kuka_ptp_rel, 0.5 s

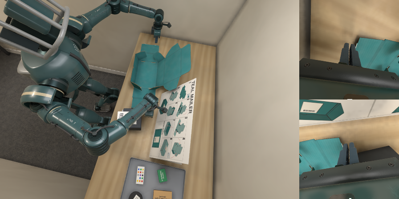R joints 104 31 -116 88 105 -69 54, 508 -148 822, 0 5 -100, -5 -100 -5, 4. L joints 93 57 -104 63 99 -81 3, 534 459 820, 0 -5 -100, -4 -100 5, 4. Torso joints 289. Base. Camera 490 -429 1655, 2 40 -92, 100 5 4

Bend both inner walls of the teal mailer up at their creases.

R: PTP_REL {A1 -1.17, A2 0.82, A3 -0.87, A4 -0.20, A5 0.64, A6 2.97, A7 -1.57}
R: GRIP(7.2)
L: PTP_REL {A1 -2.23, A2 -0.73, A3 0.63, A4 -2.80, A5 2.23, A6 0.85, A7 -2.44}
L: GRIP(7.1)
